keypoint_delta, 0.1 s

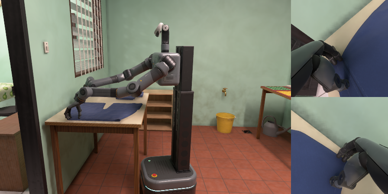R -611 497 1883, 0 100 0, -100 0 6, 52, tips 17 13 123, 27 81 125, 6 81 124, -16 81 121. L -527 502 1459, 0 100 0, 100 0 -7, 51, tips 17 -13 123, 27 -81 125, 6 -81 124, -16 -82 121. Base. Camera 520, 0 23 97, 100 0 0

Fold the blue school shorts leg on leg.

R500503499505500501496500501t500500500i500500500m500500500r500500500 L500507500505499500496500500t500501501i500500501m500500500r500500500 B500500500
